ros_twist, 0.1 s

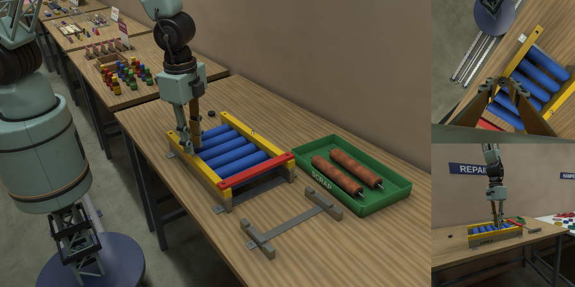R 421 -431 132, 0 1 -100, 89 46 0, 30. Base. Camera 71 -1301 715, 37 76 -54, 86 -49 -10

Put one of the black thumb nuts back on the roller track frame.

twist: {linear: {x: 0.000, y: 0.000, z: 0.000}, angular: {x: 0.00, y: 0.00, z: 0.00}}
gripper: {position: 0.000}
cmd_vel: {linear: {x: 0.000, y: 0.000}, angular: {z: 0.00}}
